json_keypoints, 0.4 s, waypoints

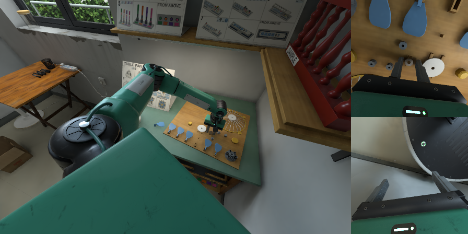R -81 -305 435, 0 1 -100, 64 77 1, 110. L 591 228 806, 0 0 -100, -34 94 0, 31. Base. Head 46 49. Camera 107 57 1473, 46 47 -75, 72 -70 0
{"right": {"points": [-81.0, -306.7, 555.1, -122.2, -355.3, 434.4, -39.6, -255.0, 435.7]}, "left": {"points": [591.4, 228.4, 925.8, 582.3, 252.3, 805.8, 599.5, 204.0, 805.8]}, "base": [0.0, 0.0, 0.000], "head": [0.800, 0.848]}

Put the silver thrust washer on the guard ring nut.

{"right": {"points": [-81.8, -306.3, 555.3, -123.1, -354.6, 434.5, -40.0, -254.6, 436.1]}, "left": {"points": [591.4, 228.2, 926.0, 587.3, 238.4, 806.0, 594.7, 217.5, 806.0]}, "base": [0.1, -0.1, 0.000], "head": [0.799, 0.849]}
